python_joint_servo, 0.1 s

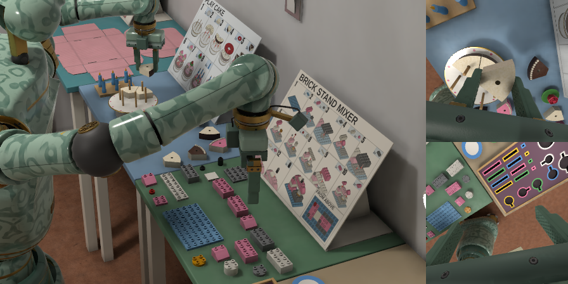R joints 135 41 -102 61 -126 137 149, 603 -356 339, 0 0 -100, 0 -100 0, 110. L joints 120 98 -100 99 127 -116 -66, 388 583 139, 1 1 -100, 97 -25 1, 45. Torso joints 196. Base. Camera 461 -1454 1081, 6 86 -51, 100 -6 1
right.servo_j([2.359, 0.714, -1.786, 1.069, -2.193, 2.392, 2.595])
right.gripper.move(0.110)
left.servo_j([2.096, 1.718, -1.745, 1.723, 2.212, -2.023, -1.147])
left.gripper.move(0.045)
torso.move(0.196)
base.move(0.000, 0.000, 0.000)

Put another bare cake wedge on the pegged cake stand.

right.servo_j([2.358, 0.713, -1.785, 1.068, -2.193, 2.391, 2.595])
left.servo_j([2.063, 1.732, -1.737, 1.889, 2.224, -2.003, -1.008])
left.gripper.move(0.040)
